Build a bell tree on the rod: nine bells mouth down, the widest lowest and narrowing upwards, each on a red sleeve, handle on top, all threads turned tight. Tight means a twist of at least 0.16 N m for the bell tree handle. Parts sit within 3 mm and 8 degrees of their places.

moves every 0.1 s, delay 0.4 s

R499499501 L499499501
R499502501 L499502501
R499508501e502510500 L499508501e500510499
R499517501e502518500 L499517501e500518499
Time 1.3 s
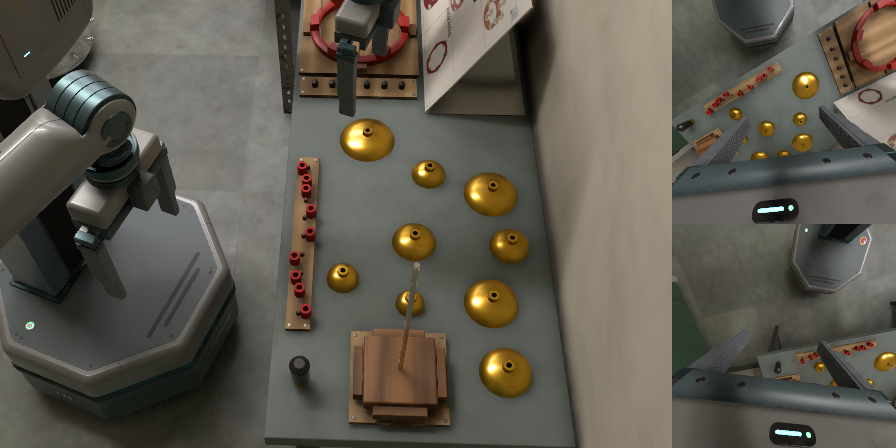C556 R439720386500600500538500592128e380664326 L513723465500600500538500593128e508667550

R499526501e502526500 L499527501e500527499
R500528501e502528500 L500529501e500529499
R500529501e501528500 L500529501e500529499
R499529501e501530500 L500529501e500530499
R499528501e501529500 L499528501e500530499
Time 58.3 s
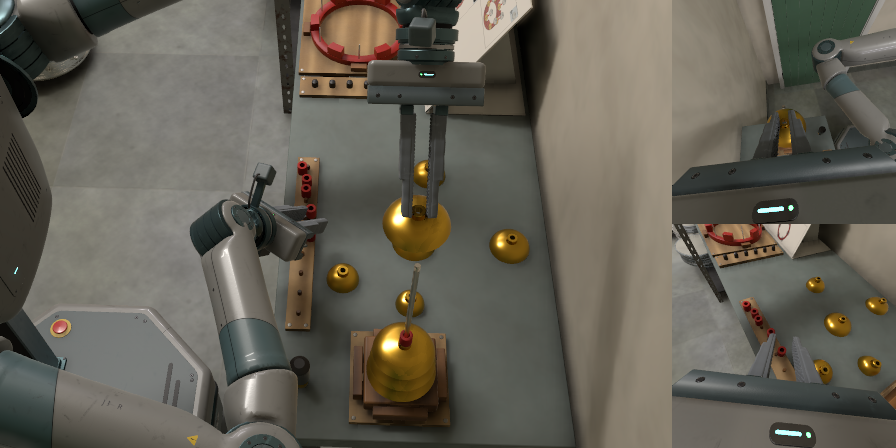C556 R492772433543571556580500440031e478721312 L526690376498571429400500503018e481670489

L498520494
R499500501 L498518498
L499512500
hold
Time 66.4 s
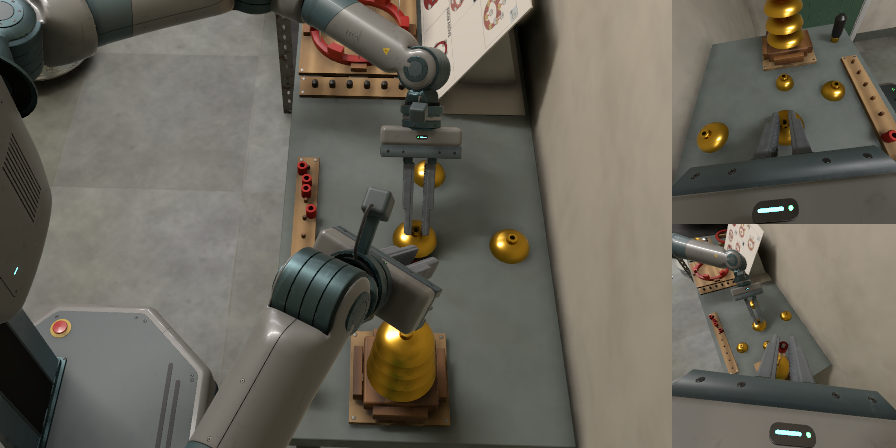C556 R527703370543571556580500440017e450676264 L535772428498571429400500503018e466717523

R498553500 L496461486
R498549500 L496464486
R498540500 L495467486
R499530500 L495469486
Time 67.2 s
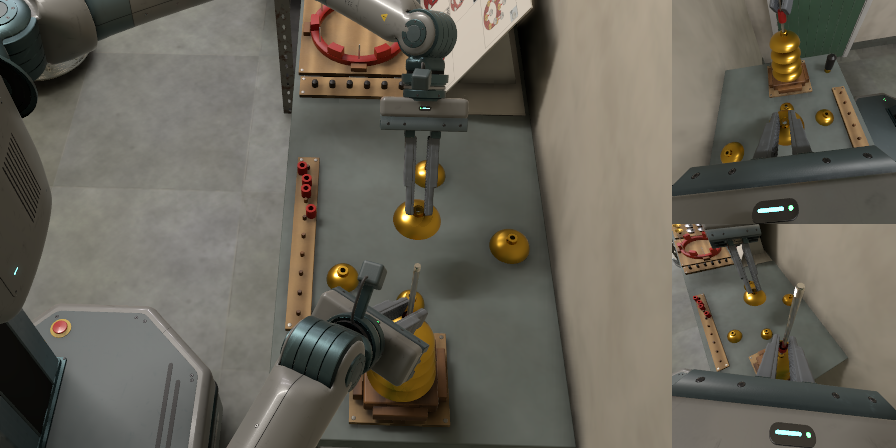C556 R527734370542571557580500440017e450691261 L534748420498571430400500503018e469705521

R498498499 L496476487e506485492
R496498497 L496477487e507488490
R492495493 L496477487
R487494488 L496477486
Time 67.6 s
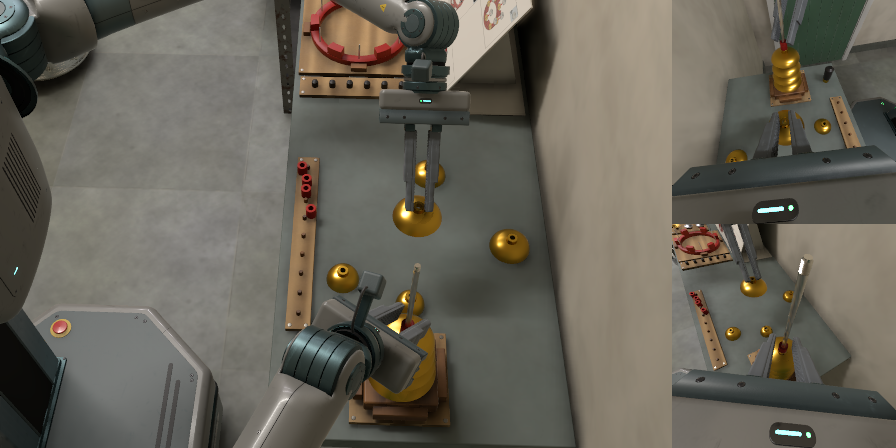C556 R527737369542571557580500440031e450692261 L533740416498571429400500503018e471701520

R477494486500499500500 L495478486
R469495487500498500500 L495478486
R462498499500497500500 L496478486
R459503515500496500500e493499494 L496478486
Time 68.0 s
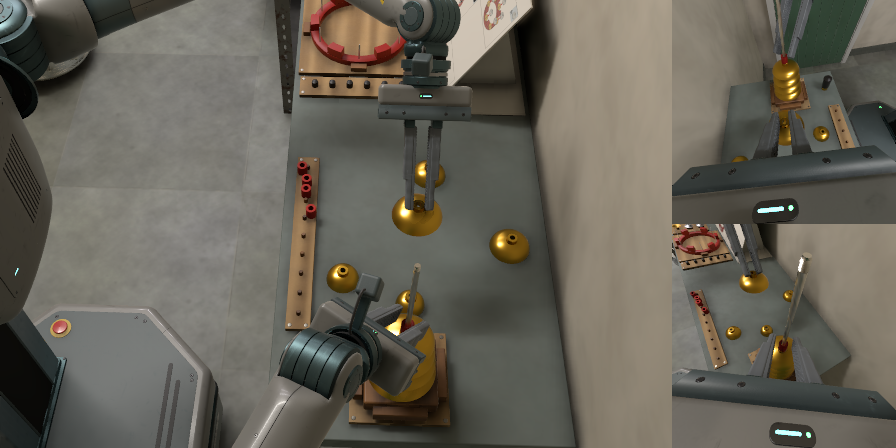C556 R526736368542571557580500440031e448692260 L532733412498571429400500504018e472697517

R460510536500496500500 L496478486
R463516552500496500500 L496478486
R467520563500495500500 L496477485
R471522569500495500500 L495477484
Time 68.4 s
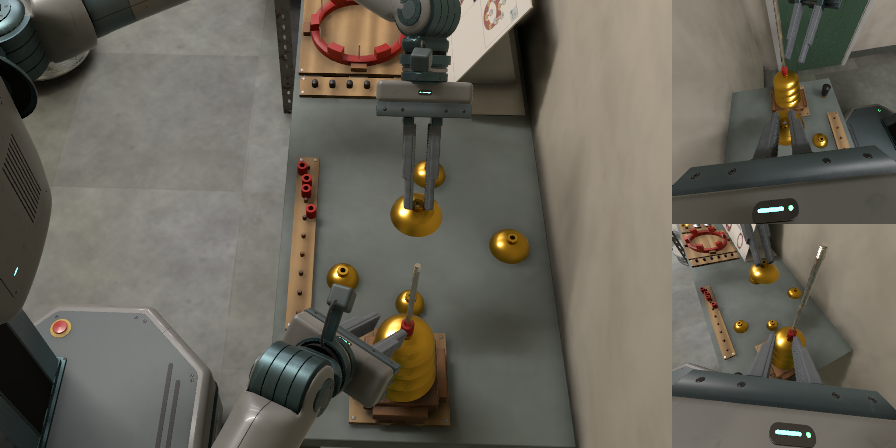C556 R516736366541570558581500442031e443692255 L531726407498571429400500504018e474693515

R475522571500495500500e548515547 L495476483
R478523572500496500500 L495474481
R480524572500496500500 L495473480
R482525572500496500500e544524562 L495471478
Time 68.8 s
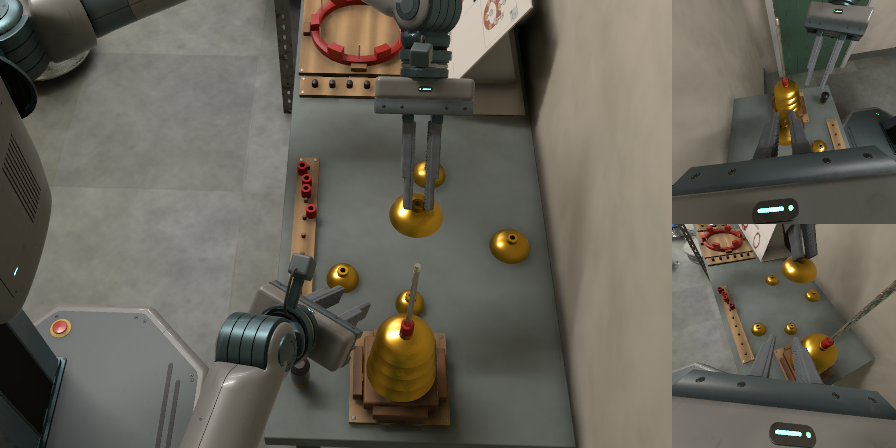C556 R505741383539571559584500446031e451695263 L530720403497571429400500504018e475690512

R484526572500496500500e539525563 L494470477e506480481
R485527572501496500500e535527564 L493468474
R486528571501496500500e530529565 L493464472
R486530570501495500500e525531566 L494462470
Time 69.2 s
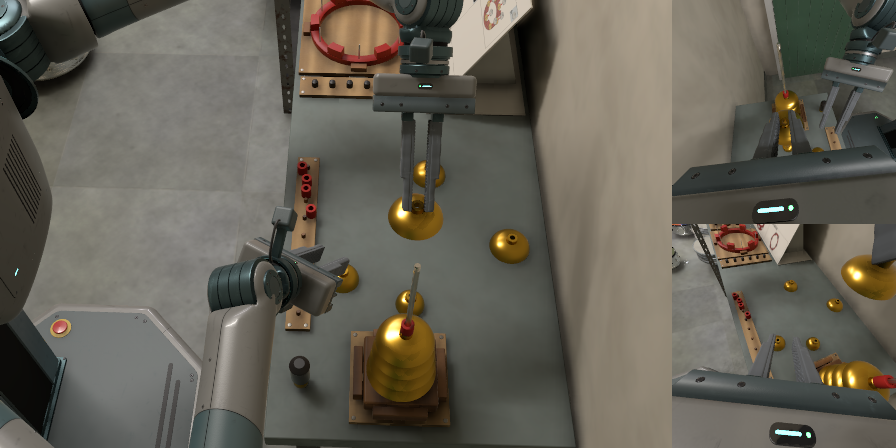C556 R499749405536571561586500449031e466701280 L529712397498571429400500503018e477685507

R488532567500495500500e520532564 L495461469
R490533561500496499500e515530559 L495462469
R492530547500497499500 L495467474
R494525531 L496474481
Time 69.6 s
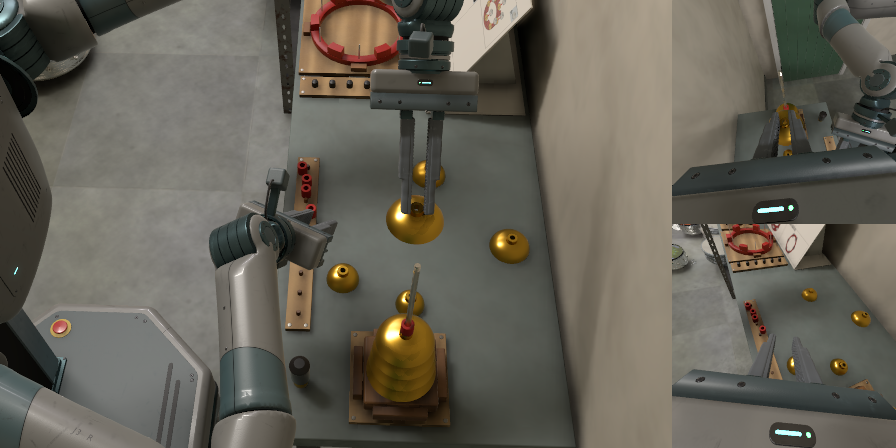C556 R495758427533571563588500453031e476709300 L527702388497571429400500504018e479678501

R497515516 L497483488
hold
R499503502
hold
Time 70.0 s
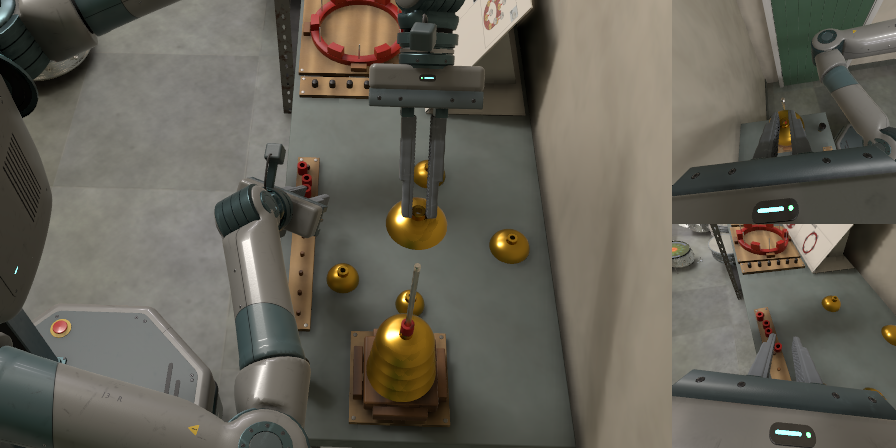C556 R492768444530571564590500457031e480717317 L527692380497571429400500504018e480671493

hold
hold
hold
hold
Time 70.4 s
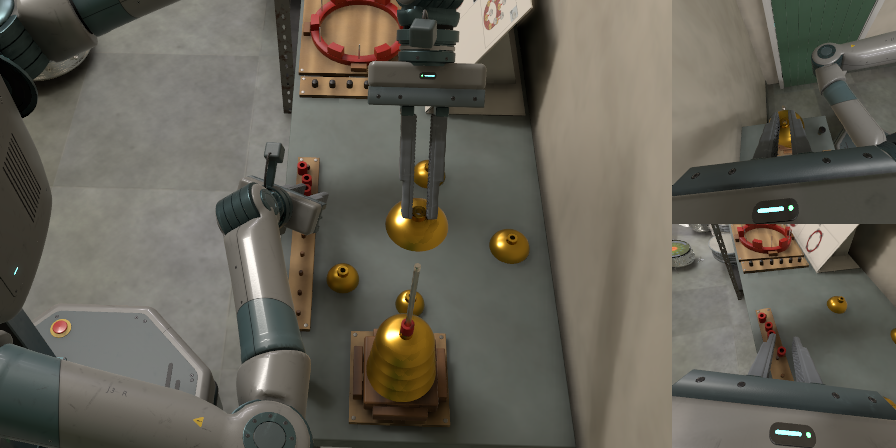C556 R492770445530571564590500457031e480719318 L526690379497571429400500504018e481670491

R499499499
R500498499
hold
hold
R499499499
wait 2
R498507500 L498499485
R498515500 L498499471
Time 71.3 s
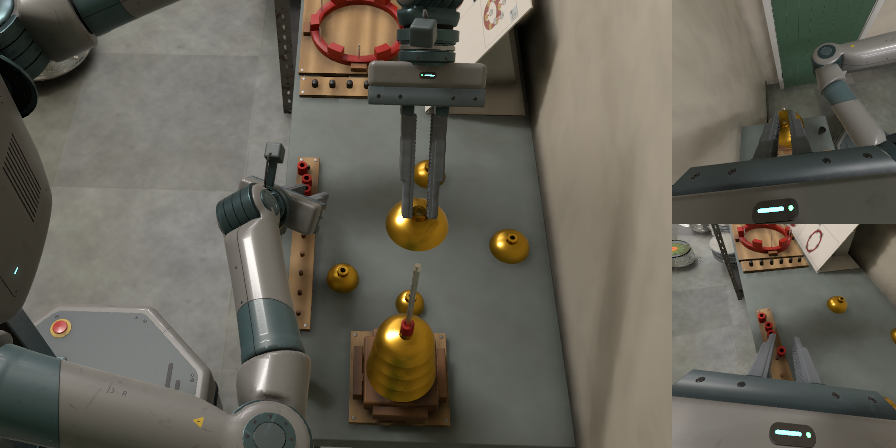C556 R492770445530571564590500457031e480719318 L526690379498571429400500504018e481670491

R498519499 L497500462
R499517499 L497503462
R499511499 L497510473
R499506500500499500481 L498517484
L498520494
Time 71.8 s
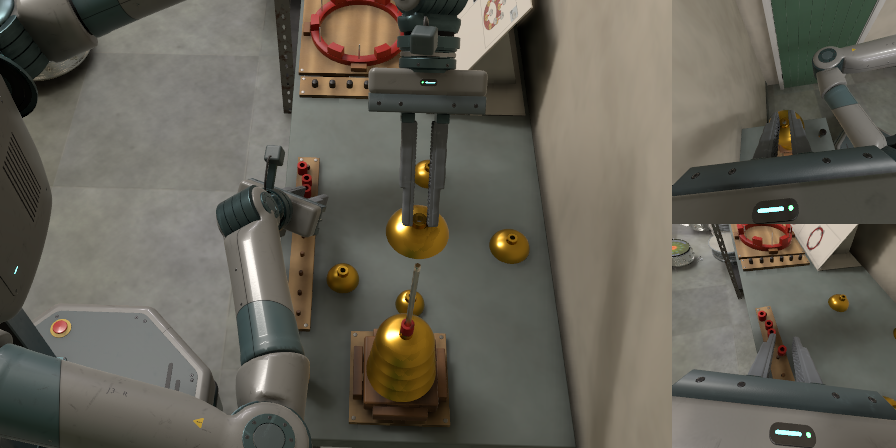C556 R492774445530571564590500457031e479722318 L526690373497571429400500504018e482669486

L499518498
L499512500
R499500500500500500495
hold
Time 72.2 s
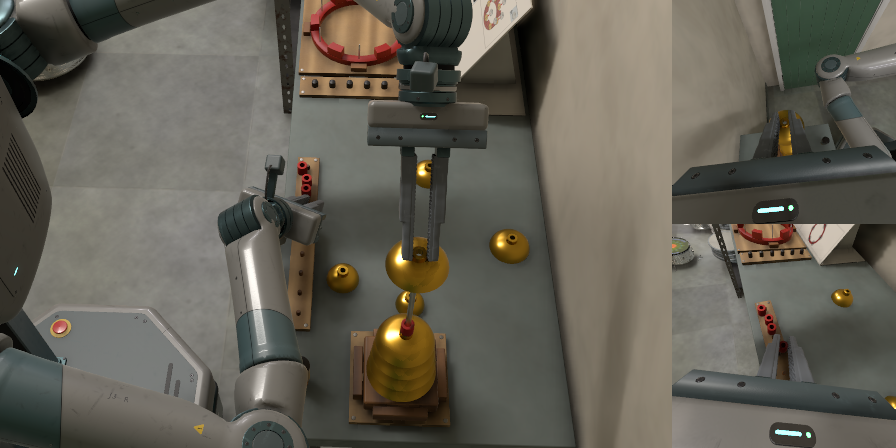C556 R492776445530571564591500458016e478724318 L526694366498571429400500504018e483671482

hold
hold
R499493500 L498509500
R499487500e503488500 L498521500
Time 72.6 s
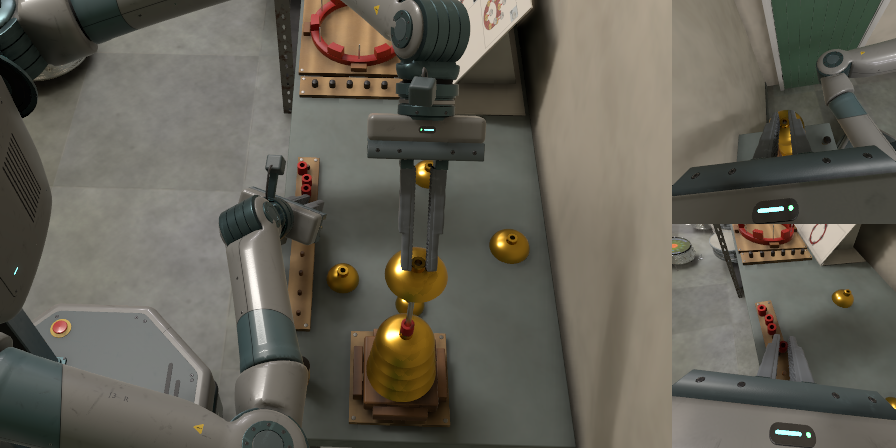C556 R492776445530571564591500458016e478724318 L526698365497571429400500504018e484673482

R499480499e504483499 L499539500
R499475497500501500500e504481497 L499551500
R499467489e503475489 L499560500
R500459479500502500500e501470480 L499562500
R500455466500503500500e497466469 L498558500
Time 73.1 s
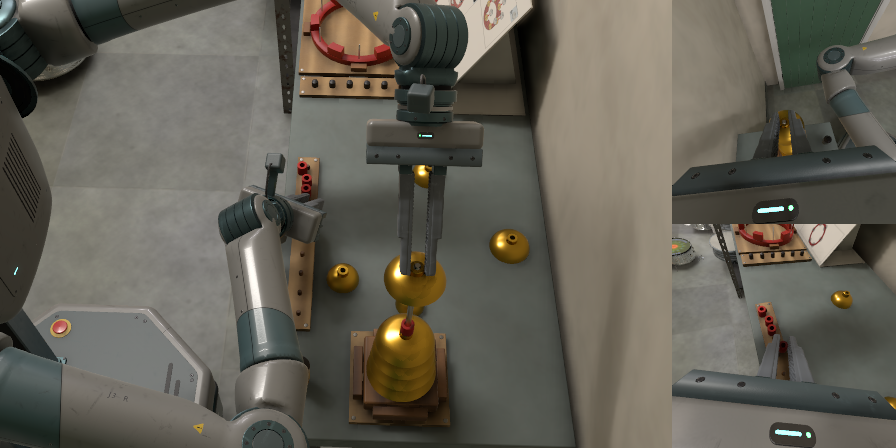C556 R492774445530571564591500458016e479722318 L526703365498571429400500503018e484676483

R500454457500503500500e493464460 L498552500
R500457452500503500500 L497542500
R500462449500503500500 L498531500
R501466449 L499518500
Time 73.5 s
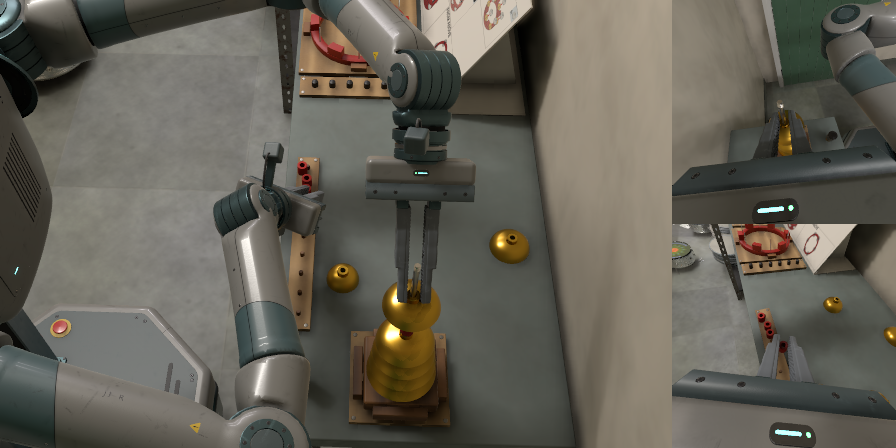C556 R492763440531571564590500456016e480714313 L526721365498570429400500503018e485686486

R501470450500502500500e478474450 L499510500500500500516
R502472451500502500500
R502475453500502500500
R502478454499502500500 L498500502
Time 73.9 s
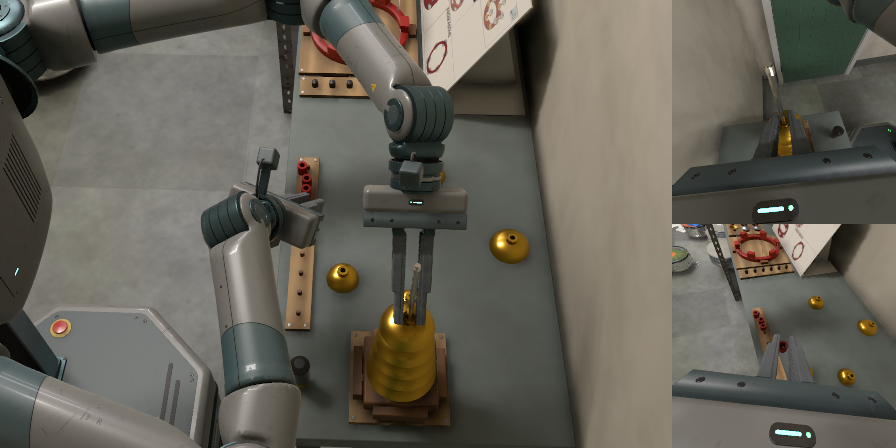C556 R493751425533570563588500453016e476704298 L526733365498571429400500504018e485693487

R503478455499502500500 L499499504
R503479456499502500500 L501497510500499500500
R503479457500502500500e470483463 L503496518500497500500
R504479458500502500500 L510498530500491500500
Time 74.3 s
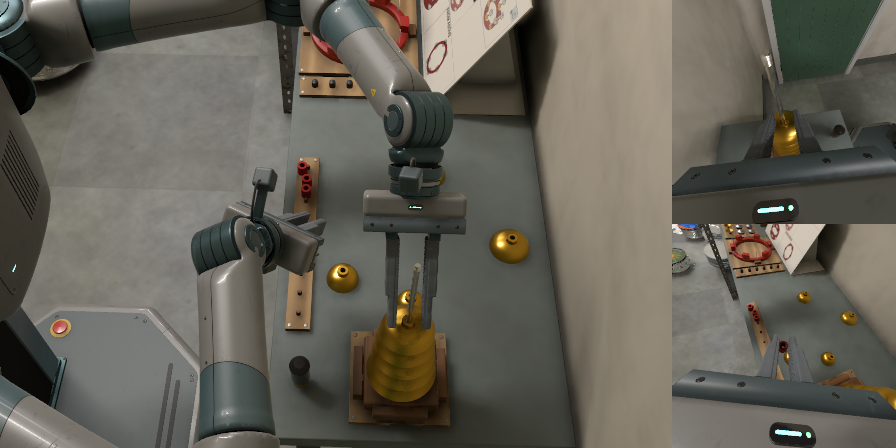C556 R494743410535570562587500451016e468697283 L526734365497571429400500504034e485693487

R505480458500502500500 L518502542500485500500e488496536
R505479458500502500500 L527507550500480500500
R506479458500502500500 L534512555500477500500
R506479457500503500500 L538517554500477500500
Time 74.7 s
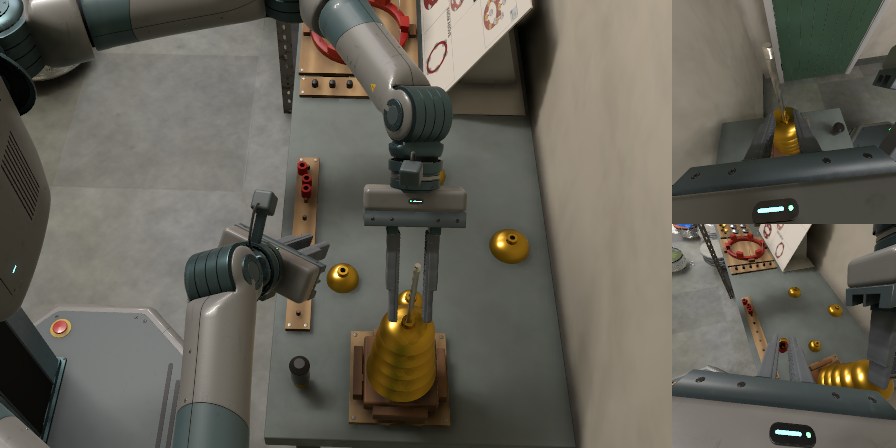C556 R495737396536570561586500449016e459692271 L527734370500571429400500501034e484693491

R508479456 L542520553500477500500
R509478456500503500500e468491476 L543523550500477500500
R511476455 L544525548500477500500
R513473455500503500500 L544526547501478500500
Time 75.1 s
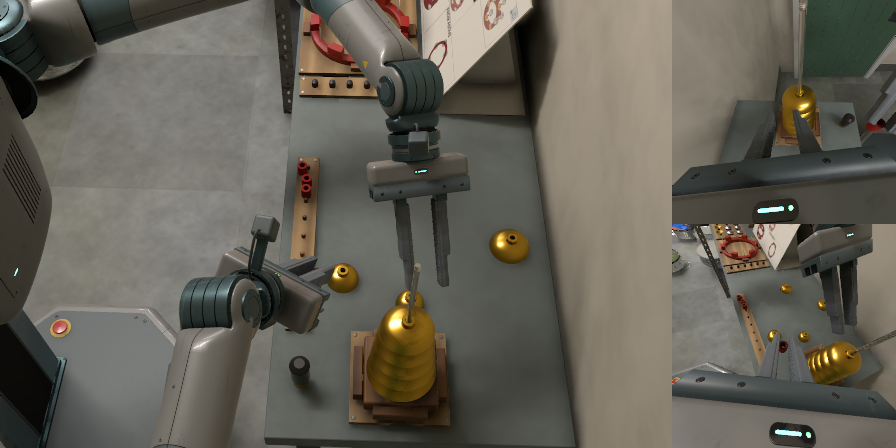C556 R497730383537570560585500448016e449689261 L536737385515571431402500478034e479692503

R516471455 L544528546501478500500
R520468458500503500500 L544530545501477500500
R524465463499503500500 L545532544500477499500
R528464474499503500500 L545534543500476499500
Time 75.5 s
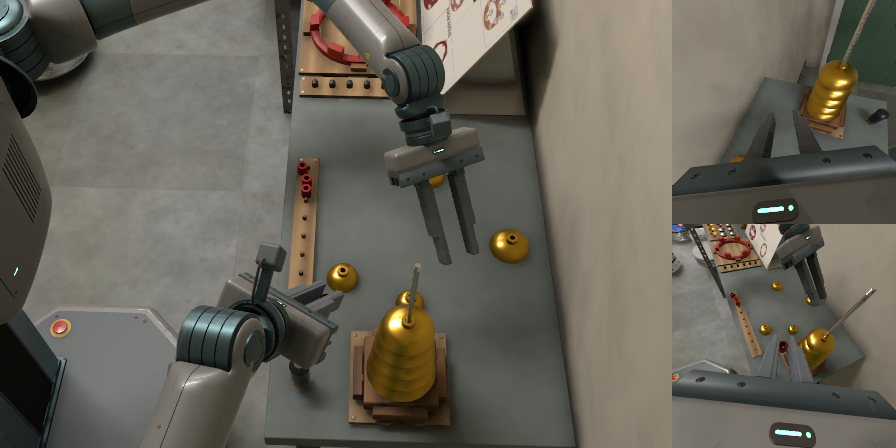C556 R501723369539570559584500445016e438687253 L550744400531570436410499456034e476693510

R531463485499503500500 L545536542500476499500
R534463502500503500500e522482517 L541538538500475499500
R534465514500503500500 L535538533500477499500
R529471520 L525533524500481499500
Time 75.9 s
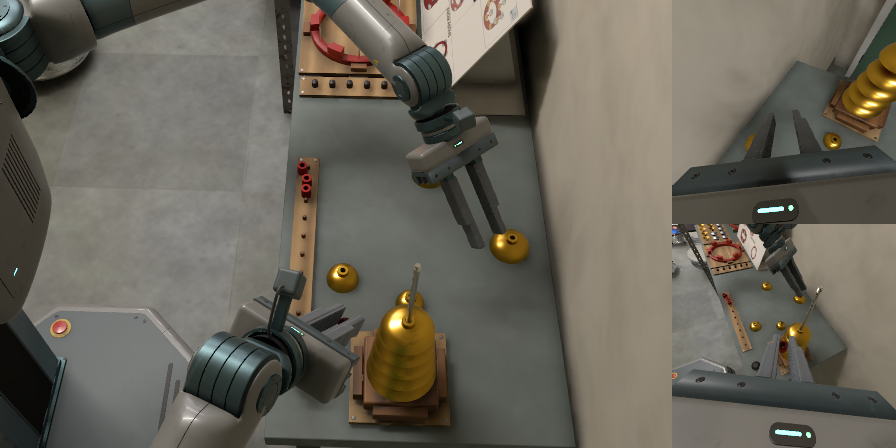C556 R508713357540571558582500443016e433684250 L564754414545571446424499435034e475696512

R521479520 L516526515501487500500
R512487514 L507516507
hold
hold
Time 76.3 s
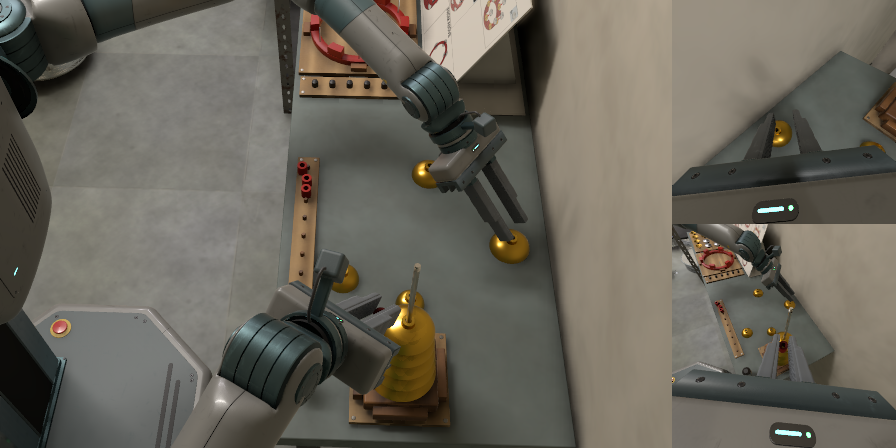C556 R519703358541571557580501441016e441679255 L576766425557571458442499419034e476701510

hold
hold
hold
hold
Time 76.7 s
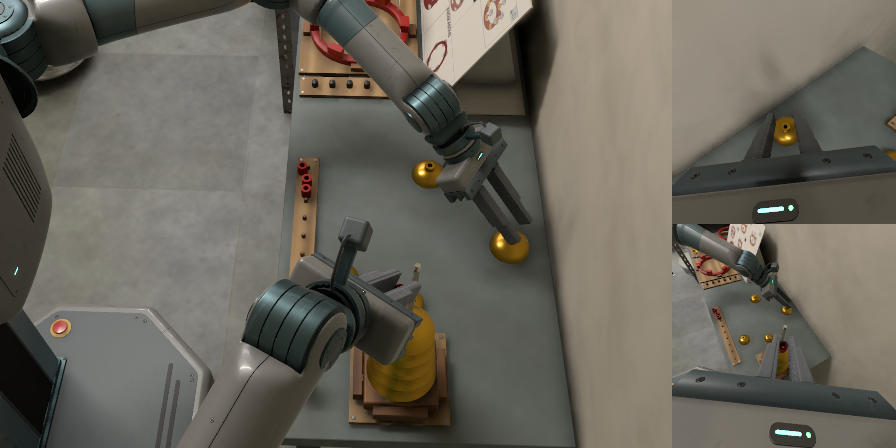C556 R522700362542571557580500440016e444677259 L578770427559571462447500415034e477703509

hold
R499500501
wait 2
R500484503 L499507501e500503498
R502471506 L499514501e502506495
R508469514 L499518501
R513478521 L499516501
R513492522 L499511500
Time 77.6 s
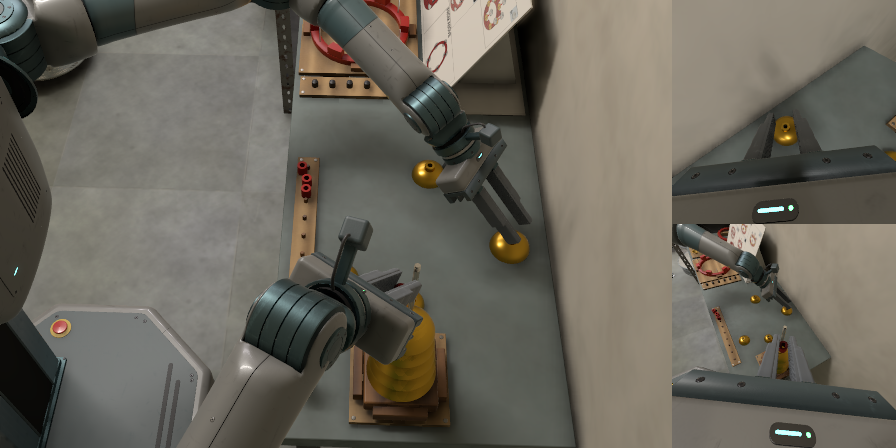C556 R522700362542571557580500440016e444677259 L578771427559571463447500415034e477703509

R511499518 L500506500499500499479
R506505511
R502508505
R500508502 L498499500500500500500
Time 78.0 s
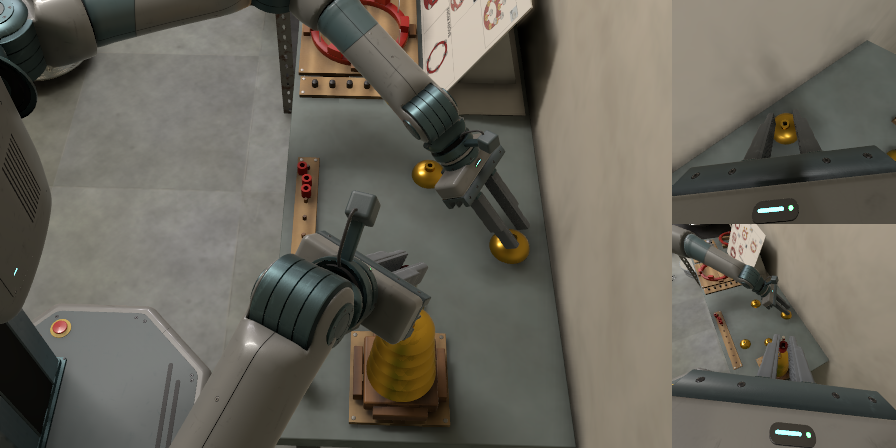C556 R524692366542571557580500440016e449672264 L578776427559571463447500415034e477706508

L498499500500500500493
R499503500500500500500
hold
hold
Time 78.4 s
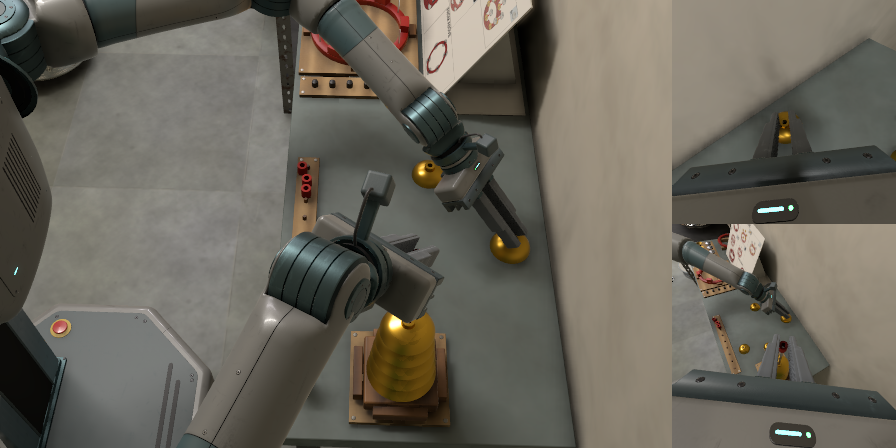C556 R527694369542571557580500440016e451673266 L578777427560570462447500415018e477706508

hold
hold
R499509501 L499493500
R499520501 L498486500500501500500
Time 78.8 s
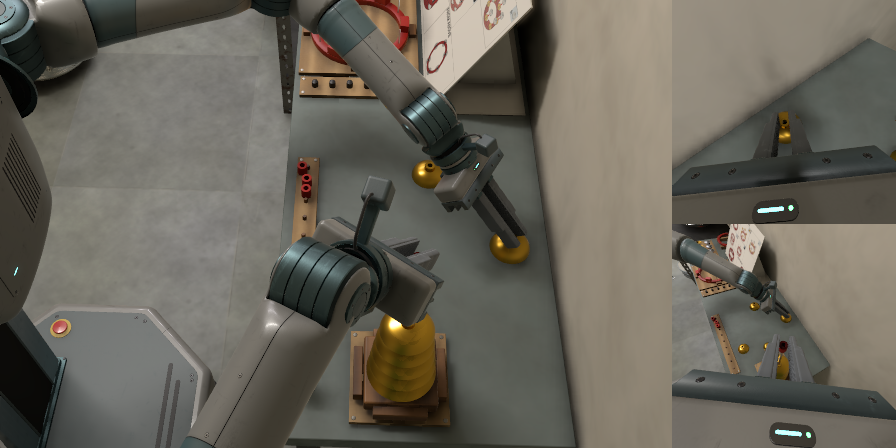C556 R527695369542571557580500440016e451673266 L578777427560570462447500415018e477706508

R499535501 L496473498500504500500
R499545500e499520494 L493462495500508500500
R498553500 L488453492500512500500
R498555500 L484451490500514500500
R498554500 L482452488500514500500
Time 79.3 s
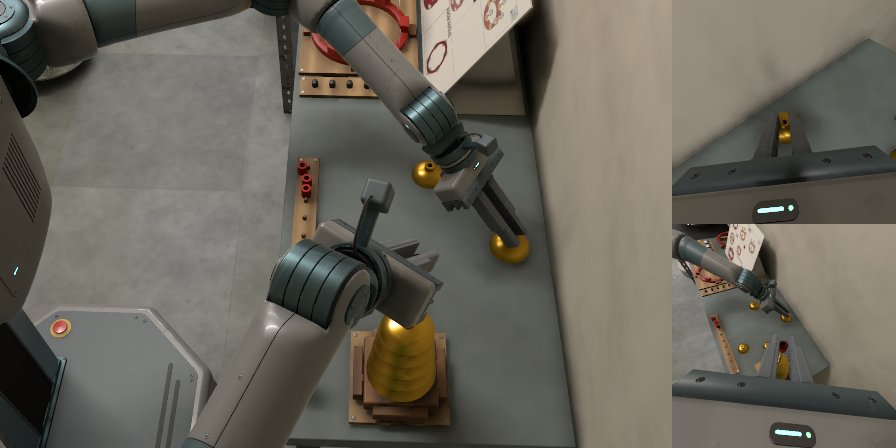C556 R527698369542571557580500440016e451676265 L578775427560571462446500416018e477705509

R498549501 L480456486500514500500
R499541500 L480460485500513500500e498483503
R499531500 L479464486500512500500
R499519500 L480466486500511500500
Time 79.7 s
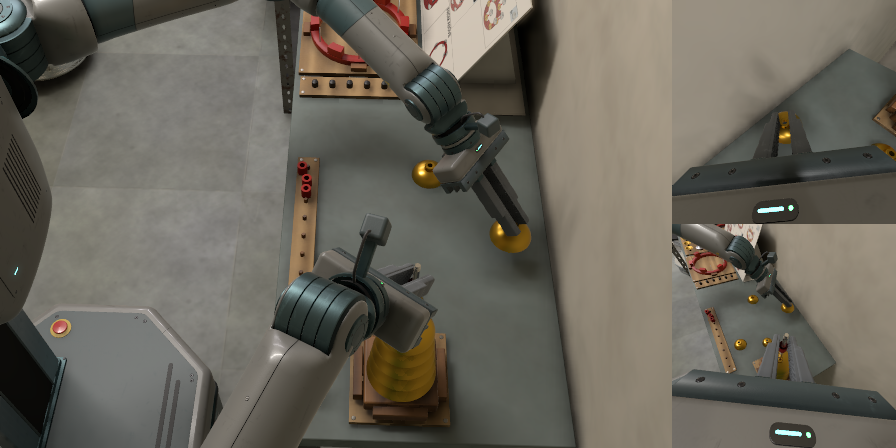C556 R527714369542571557580500440016e450683263 L575762425555571455437500422018e475698512

R499509500500500500515 L480469486500510500500
L481471486500509500500
L481473486499509500500
R498499499 L481475487499509500500
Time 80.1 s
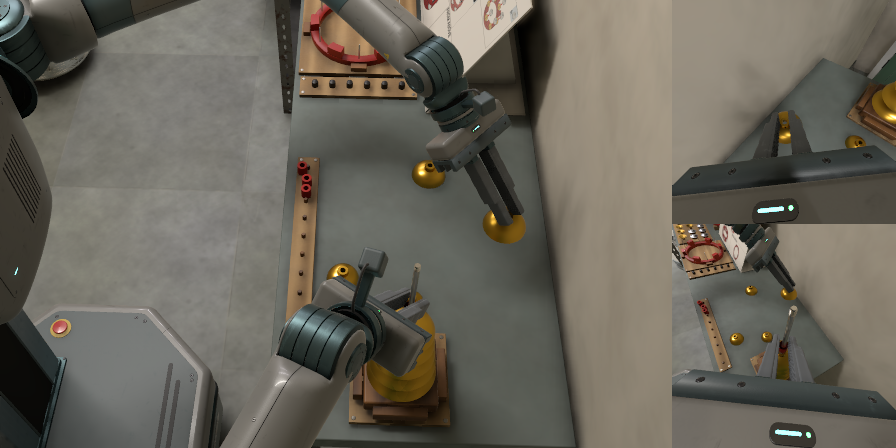C556 R527727369542571557580500440016e450689262 L569750420548571449427500432018e474692513

R496498498 L482475487500509500500
R492496493 L482477487500508500500
R486495489 L482477487500508500500
R477494486500497500500 L482478487500508500500
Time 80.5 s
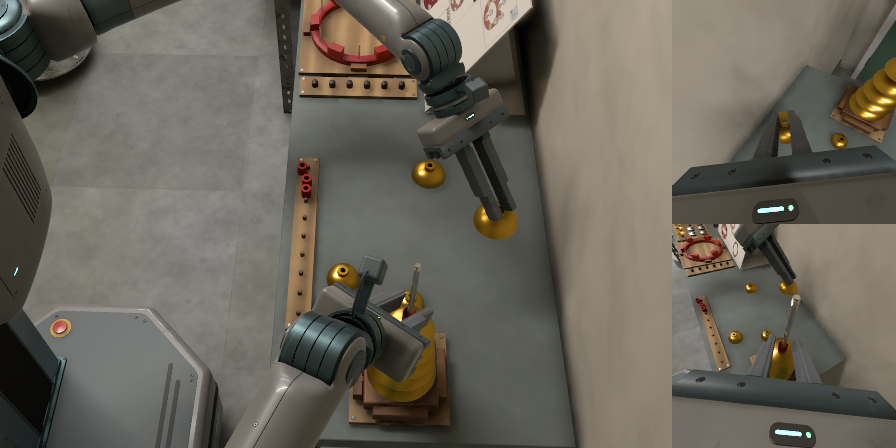C556 R527729369542571557580500440031e450689262 L564741416543571444421500439018e474690514

R469496489500494500500 L482479487500508500500
R463500502500492500500e486502488 L483478487500507500500
R459507519500490500500e497502498 L483479487500507500500
R460513539500489500500e512503510 L483479487500507500500
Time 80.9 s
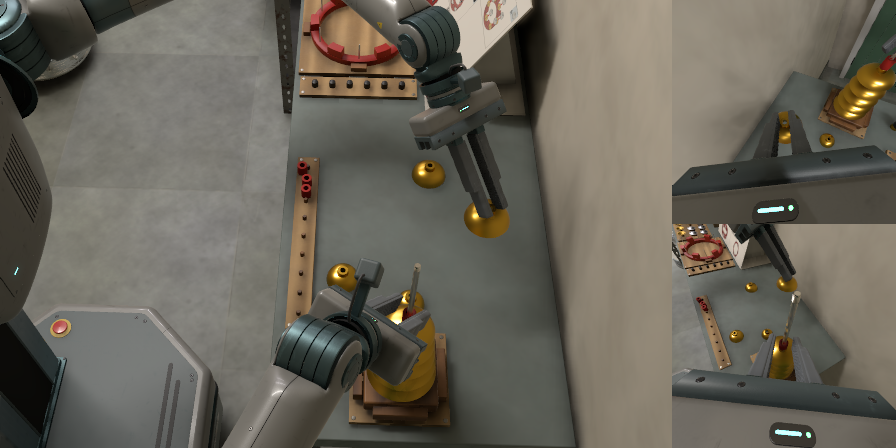C556 R525728367542571557580500440031e447689259 L558735412538571440416500446018e474687514

R462519554500488500500e524505520 L482479487499508500500
R467522564500488500500 L482478487499508500500
R471525568500488500500 L481479487499508500500
R474526570500488500500 L481478486500508500500
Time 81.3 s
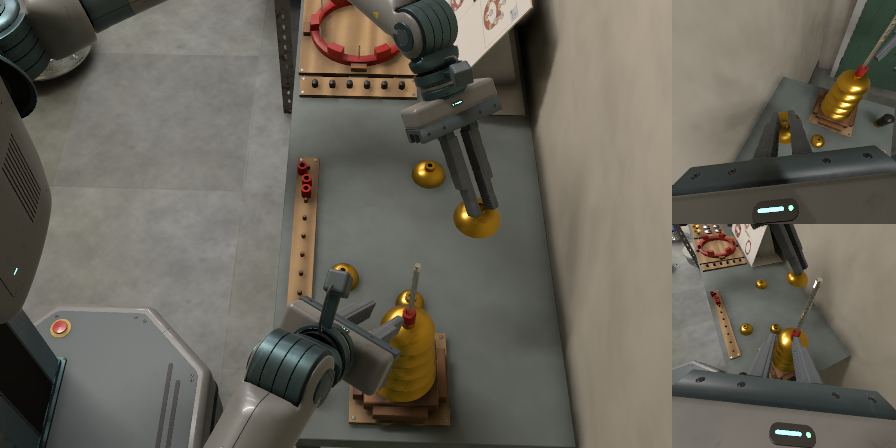C556 R514729368538571560585500447031e444690256 L553728407533571438412500453018e474685513

R477526571500488500500e544513548 L480477484500509500500
R478526572500488500500 L479476483500509500500
R480527572500488500500 L478475482500510500500
R482528572500489500500 L477474481500510500500
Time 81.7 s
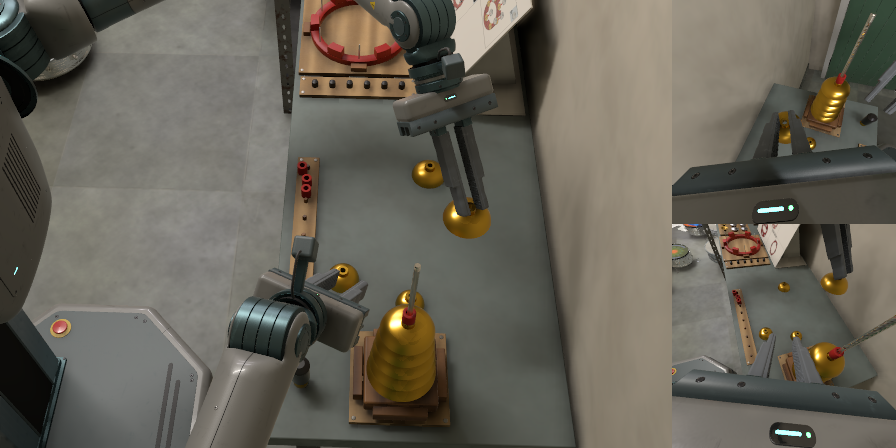C556 R504736387530571564591500458031e455693266 L548722403528571435408500461018e475683512

R484528571500489500500e536522560 L477472480500511500500
R484529571501489500500e532523561 L476471478500512500500
R485530570501489500500e528522562 L474468475499513500500
R486532570501489499500e525522565 L473465473499514500500
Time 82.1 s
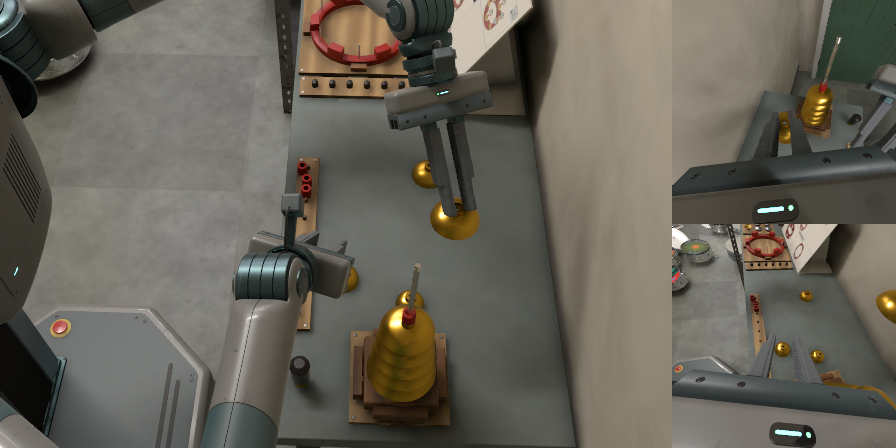C556 R498744409521571567595500470031e468697283 L542715398521571433405500470018e476680509

R487533569500489499500e521525564 L473462471500515500500
R488535565500488499500e517525563 L474460469500516500500
R489535559500488500500e512526558 L478460469500516500500
R492532545501491500500e507522545 L483466473500512499500
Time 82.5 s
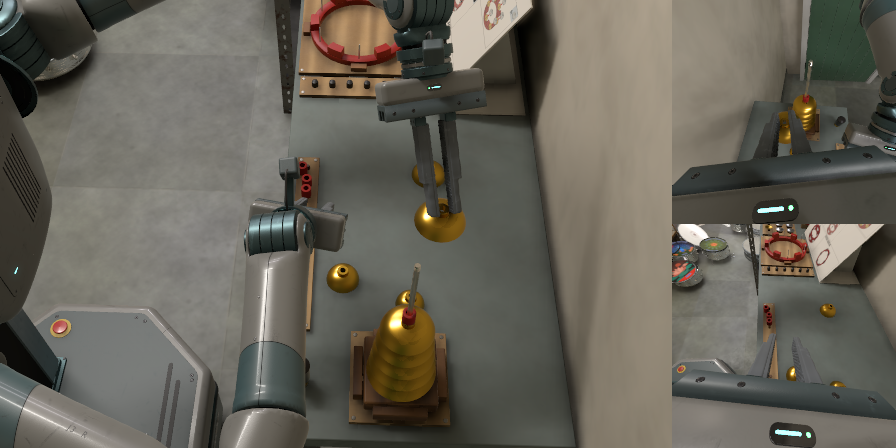C556 R493754431513571569598501482031e477704302 L535707391512571430402500482018e477677504

R495526530501494500500e503519530 L489474480
R497517515 L493484488
R498508506500499499500 L496491494499501500500
hold
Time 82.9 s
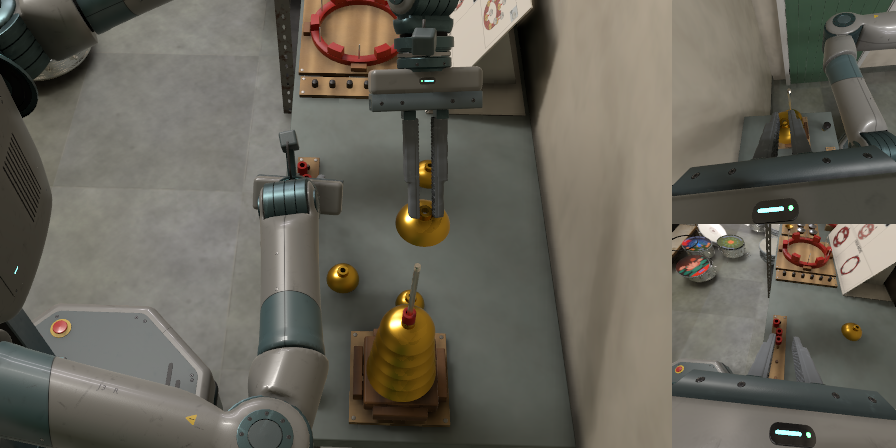C556 R490765451504571570600500494031e482711321 L528695382500571429400500499018e480672494

hold
hold
hold
hold
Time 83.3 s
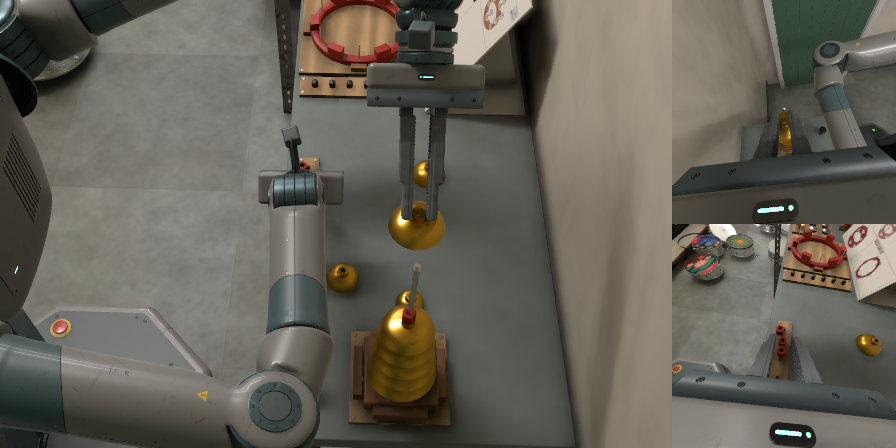C556 R489770456501571571600500498031e482714325 L526690378498571429400500503018e481670491

hold
R499498499
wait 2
R499507499 L499499485
R498514499 L498499472
R498518498 L498500463
R499516498 L498502463
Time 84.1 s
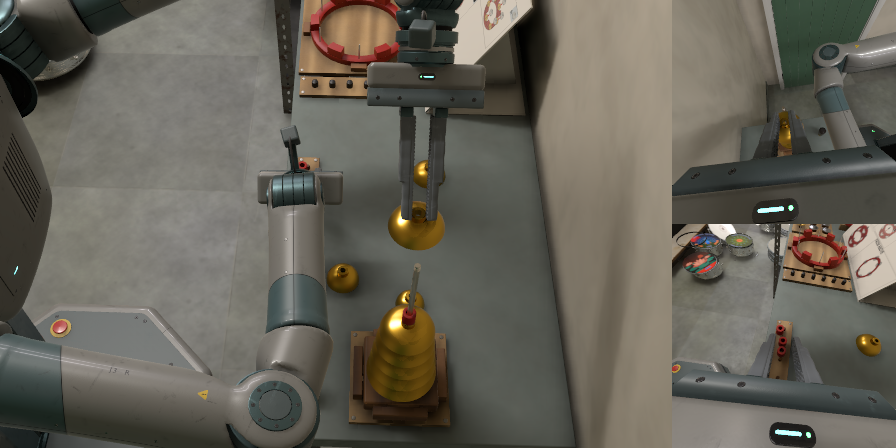C556 R489770456502571571600500498031e482714325 L526690378498570429400500503018e481670491

R499510499 L498510474
R499506500500500500481 L498517485e504507490
L498521494
L498518498
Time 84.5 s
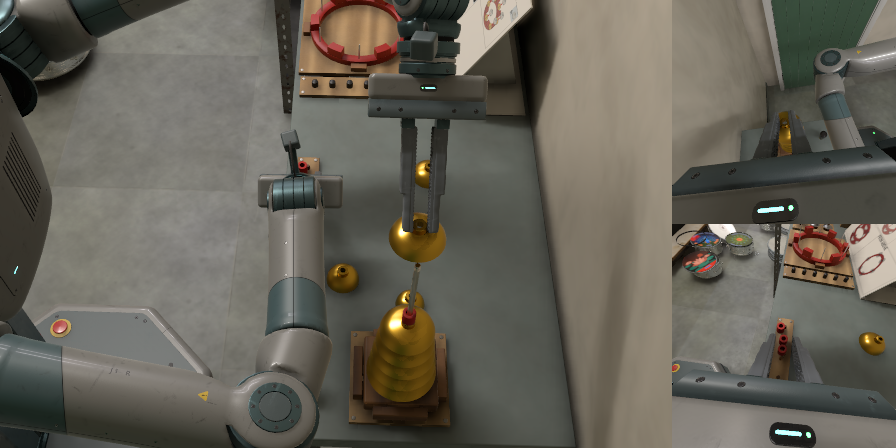C556 R489774456501571571600500498031e481717324 L526690371497570429400500503018e482669484

L499511500
R499501500500500500493 L499506500
R499501500500500500504
hold
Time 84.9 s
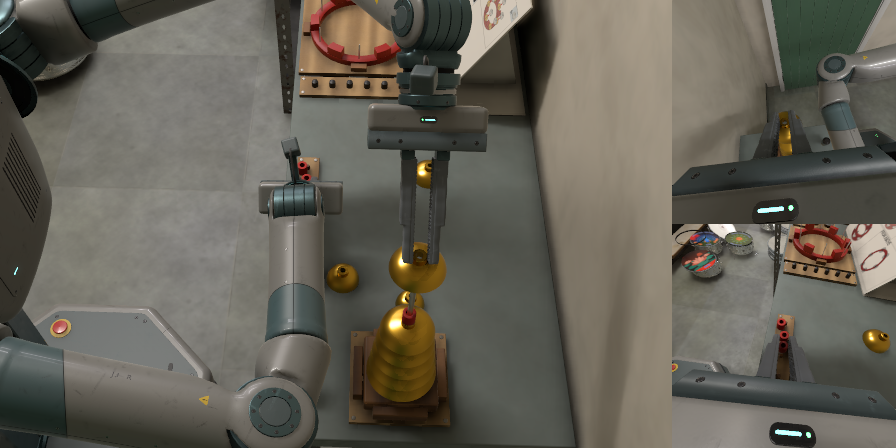C556 R489776456502571571600500498017e481718324 L526695365498570429400500503018e483671482

hold
hold
hold
R499494500 L499511500
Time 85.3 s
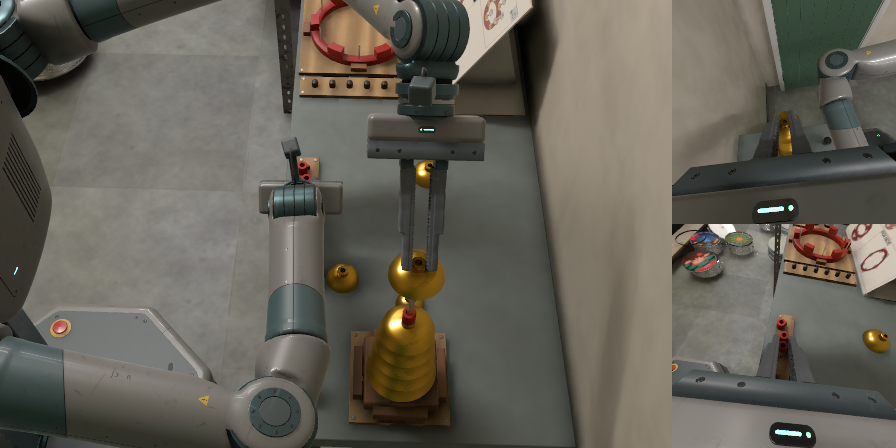C556 R489776456502570571600500498017e481718324 L526697365498570429400500503018e483672483

R499488500 L499524500
R499484500 L499544500
R499484499 L499556500
R498485498 L498559500
R499484496500501500500 L498554500
R499479492500502500500 L498542500
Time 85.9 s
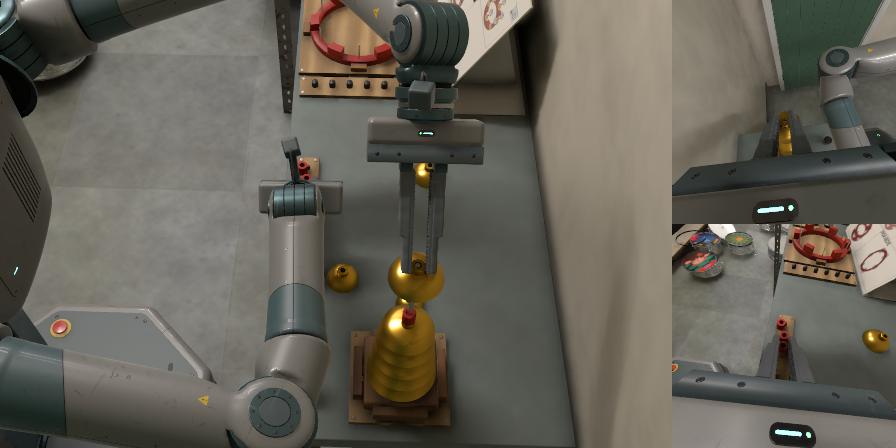C556 R489775456502571571600500498017e482717324 L526702365498570429400500503018e484675484

R499474487500503500500 L498531500
R500470480500505500500e499480480 L498519500
R500468474500506500500 L499510500501500500516
R500468468500506500500
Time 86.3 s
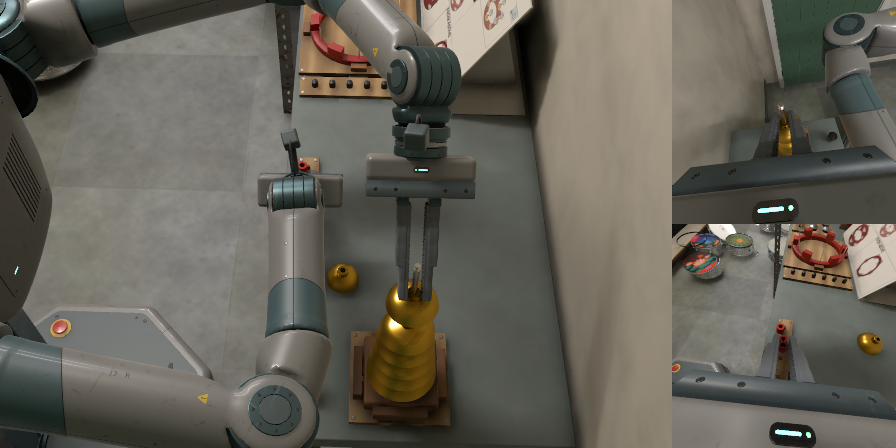C556 R489770455502571571600500498017e482714323 L526719365498570429400500503018e485686486

R500469463500506500500
R501469459500506500500 L499499501
R501471455500507500500 L499498503
R502471452500507500500e484481453 L499497510
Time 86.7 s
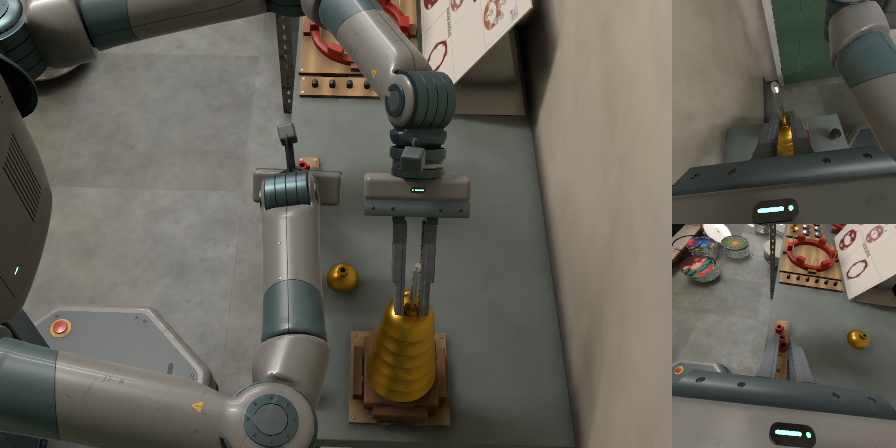C556 R489761450506571571600500492017e481707316 L526726366498570429400500503034e485688486

R502472449500507500500e482479452 L500497519500498500500
R503472445500507500500 L503500535500494500500e491500531
R503473442499508501500 L506505551500490500500e485500545
R505471439500508501500 L510508563500487500500
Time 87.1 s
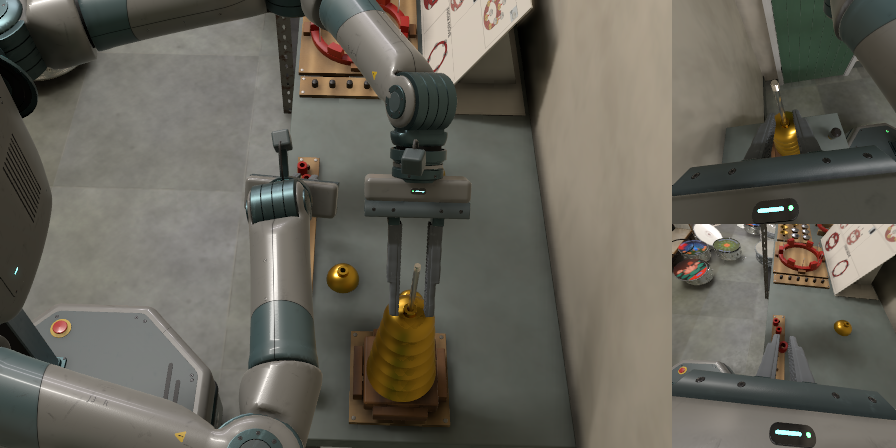C556 R490752437511571570599500485017e478702303 L526726366498571429400500503034e485688487

R505472437500508500500 L511513570500485500500
R506472435500508500500 L512518572500485500500
R507472434500509500500e458485446 L513521572500485500500
R508472433499509500500 L513524571500485500500
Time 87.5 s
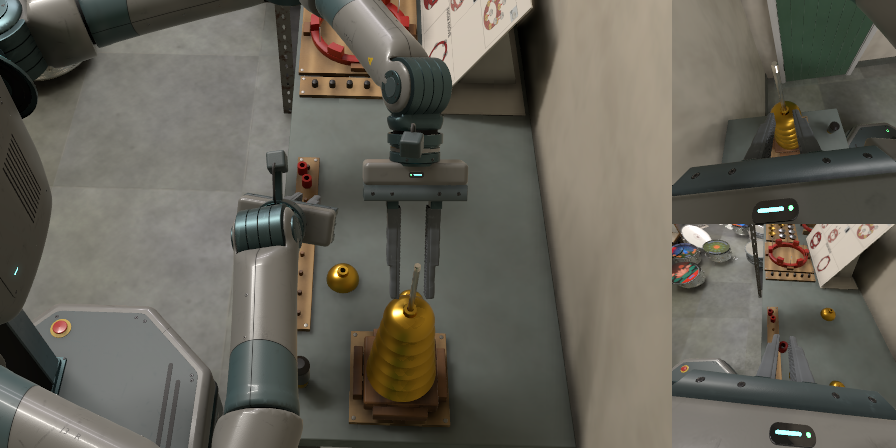C556 R492744420516570569597500477017e470695287 L528726377502571429400500497034e481687499

R510471432499509500500 L514526571500485500500
R511471432499509500500 L513527570500485500500
R513470433500509500500 L514528569500485500500
R516468434500510500500e456491465 L514529569501485500500e469512536
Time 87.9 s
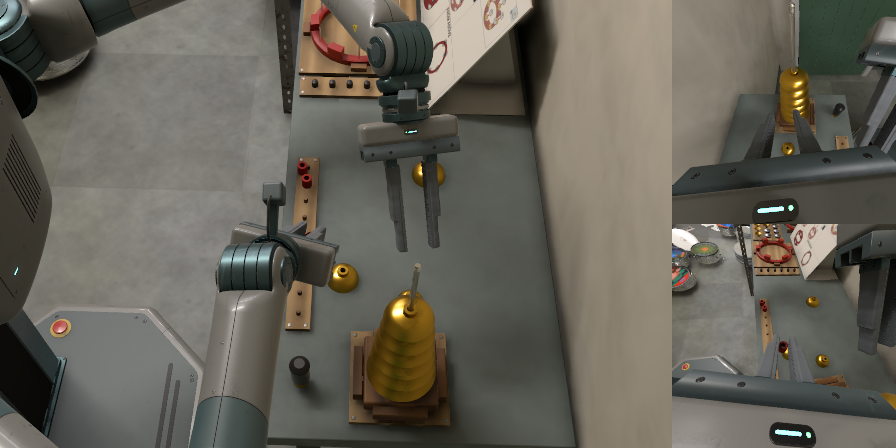C556 R494735400522570568595500468017e458691270 L532732399514570430402500481034e472690517

R519467435500510500500e460489472 L514532568501485500500e471512534
R524464439500510500500 L514533568501485500500e471511531
R527462446500510500500 L514535567500485500500e470514529
R532460459500510500500 L514537567500485500500
